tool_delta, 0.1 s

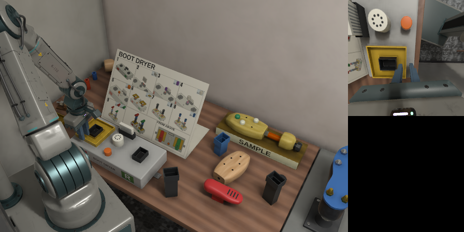R -325 958 929, 0 100 0, -45 0 -89, 17. Base. Camera 1059, 0 68 73, 100 -1 0

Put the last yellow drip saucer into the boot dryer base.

R485496487500500482500 B500500500
